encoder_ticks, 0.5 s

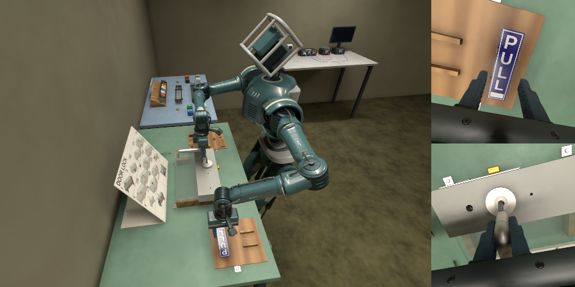R joints 84 -5 -87 84 -96 92 -91, 382 118 165, 0 1 -100, 0 100 1, 18. L joints 90 91 -111 100 86 -69 -79, 345 506 68, 0 -1 -100, 100 1 0, 47. Torso joints 435. Base. Camera 430 1019 887, -10 -80 -59, -99 13 -1
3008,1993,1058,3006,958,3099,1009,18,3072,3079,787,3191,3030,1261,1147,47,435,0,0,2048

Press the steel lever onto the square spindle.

3006,1994,1056,3024,955,3099,1027,0,3072,3080,787,3192,3030,1261,1147,47,435,0,0,2048
